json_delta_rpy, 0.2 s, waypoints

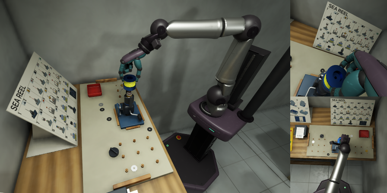R 493 -231 1109, 10 15 -98, 85 -53 1, 27, tips 15 18 124, 15 74 125, 6 45 63, -10 43 56, -22 42 51. Base. Camera 809 232 1484, -52 -57 -64, -79 61 9

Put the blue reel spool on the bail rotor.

{"arm": {"position": {"x": 0.0, "y": 0.0, "z": -25.0}, "grip": 0.12, "thumb": {"thumb_x": 0.9, "thumb_y": 14.5, "thumb_z": -2.8}, "index": {"index_x": 1.8, "index_y": -14.8, "index_z": -2.8}, "middle": {"middle_x": 0.0, "middle_y": 0.0, "middle_z": -0.1}, "ring": {"ring_x": -0.1, "ring_y": 0.2, "ring_z": -0.1}, "little": {"little_x": 0.4, "little_y": 0.0, "little_z": -0.1}}, "base": {"forward": -0.1, "left": 0.3, "turn_left": 0.0}}
